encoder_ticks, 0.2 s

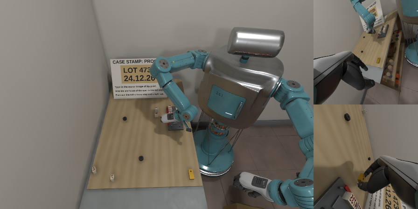R joints 112 20 -125 110 -96 105 -56, 407 -231 105, -41 -38 -83, 67 -74 0, 10, tips 15 29 124, 16 62 125, 6 45 63. L joints 97 36 -64 53 108 -96 -65, 586 259 261, -2 2 -100, -6 100 2, 21, tips 15 -22 125, 15 -72 126, 7 -43 74. Torso joints 277. Base. Camera 940 154 925, -53 -46 -72, -64 76 -1
3320,2273,621,3304,956,3241,1407,10,15,29,124,16,62,125,6,45,63,3146,2457,1317,2648,3275,956,1309,21,15,-22,125,15,-72,126,7,-43,74,277,0,0,2048

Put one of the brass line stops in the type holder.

3292,2223,609,3303,984,3224,1469,0,16,44,120,18,49,120,6,45,63,3145,2457,1317,2650,3275,957,1310,21,16,-22,125,15,-71,126,7,-43,73,278,0,0,2048
